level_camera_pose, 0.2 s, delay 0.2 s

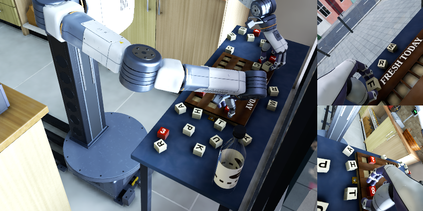R 249 761 778, 13 99 5, -38 0 93, 38, tips 15 20 124, 24 73 125, 6 73 125, -10 41 65, -22 39 59. L 456 751 1028, -5 100 0, -68 -3 73, 26, tips 15 -27 124, 24 -67 125, 6 -68 125, -10 -42 56, -22 -42 51. Base. Camera 1588, 2 69 72, 100 -3 0
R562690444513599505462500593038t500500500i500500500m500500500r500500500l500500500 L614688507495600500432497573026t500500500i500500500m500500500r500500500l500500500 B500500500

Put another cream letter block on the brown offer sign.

R559695439513598516423500564039t500501500r500499501l501500501 L603688508493600495401494512010t501486497i499508498m500506498l501501501
